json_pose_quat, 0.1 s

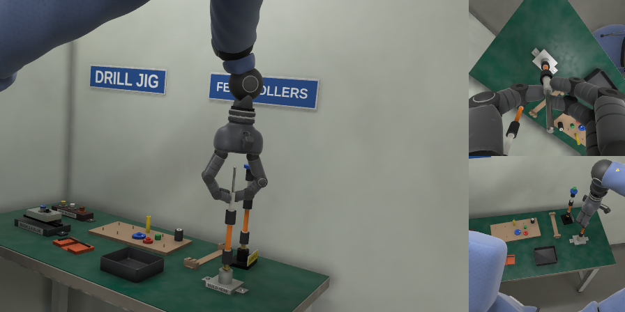R 674 -159 204, -3 2 -100, -97 25 3, 3, tips 0 -14 158, 15 13 161, -15 9 159. Camera 221 -1060 441, 44 89 -13, 90 -43 9
{"arm": {"position": [0.674, -0.159, 0.204], "rotation": [0.003, 0.612, -0.791, -0.017], "gripper": 0.003, "thumb": [0.000, -0.014, 0.158], "index": [0.015, 0.013, 0.161], "middle": [-0.015, 0.009, 0.159]}}

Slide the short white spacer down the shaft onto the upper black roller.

{"arm": {"position": [0.675, -0.158, 0.205], "gripper": 0.000, "thumb": [0.000, -0.012, 0.158], "index": [0.015, 0.011, 0.160], "middle": [-0.015, 0.010, 0.159]}}
